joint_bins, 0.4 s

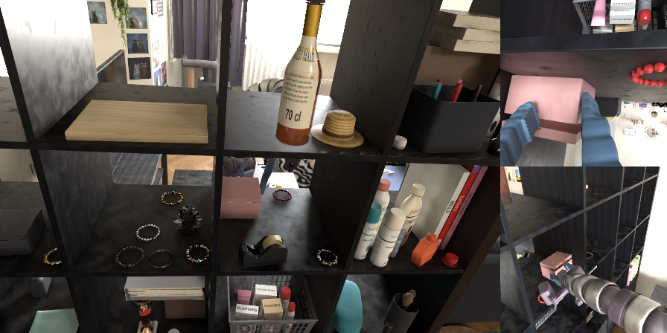R joints -75 -6 -30 35 36 7 6, 344 355 44, 80 38 -47, -53 80 -26, 67. Torso joints 61. Camera 1086 867 660, -69 -52 -51, -64 76 9

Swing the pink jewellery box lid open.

123 126 137 131 112 122 108 146 128
